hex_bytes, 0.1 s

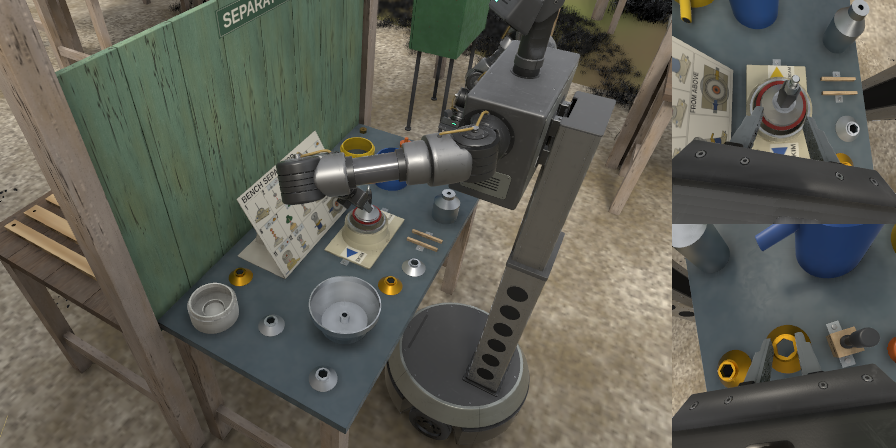R 429 1117 1603, -34 82 -47, -81 0 59, 31. L 83 1027 1183, 39 82 42, 73 1 -69, 56. Base. Camera 1194, 0 69 73, 100 0 0

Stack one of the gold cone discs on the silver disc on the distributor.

91D85E7D77DC801830FD76FF8117788277FE7C67CA800800800
